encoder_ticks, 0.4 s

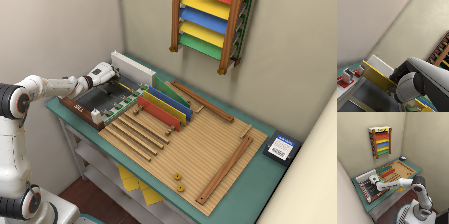R joints -16 21 109 -136 39 129, 800 101 85, 57 -13 -81, 79 -16 59, 0, tips 21 56 176, 34 76 178, 7 76 177, -14 57 89, -30 56 81. Torso joints 347. Base. Camera -129 -638 1034, 64 28 -72, 42 -91 2
1870,2283,3293,505,2488,3516,0,21,56,176,34,76,178,7,76,177,-14,57,89,-30,56,81,347,0,0,2048

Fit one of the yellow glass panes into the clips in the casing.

1866,2289,3287,512,2490,3510,0,26,89,161,30,58,170,7,61,169,-14,58,83,-30,57,75,347,0,0,2048
